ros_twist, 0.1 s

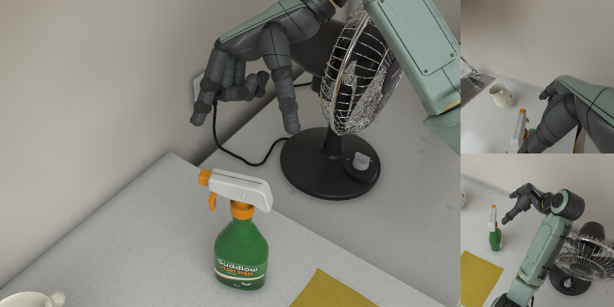R 422 510 1181, -68 22 -70, 49 85 -21, 81, tips 20 -13 147, 20 121 150, 8 53 89, -13 48 80. Camera -71 594 1597, 71 -10 -69, -14 -99 0

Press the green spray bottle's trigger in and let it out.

twist: {linear: {x: -0.023, y: -0.017, z: -0.004}, angular: {x: -0.02, y: 0.12, z: 0.41}}
gripper: {position: 0.080}
thumb: {thumb_x: 0.000, thumb_y: 0.000, thumb_z: 0.000}
index: {index_x: 0.000, index_y: 0.000, index_z: 0.000}
middle: {middle_x: 0.000, middle_y: 0.000, middle_z: 0.000}
ring: {ring_x: 0.000, ring_y: 0.000, ring_z: 0.000}
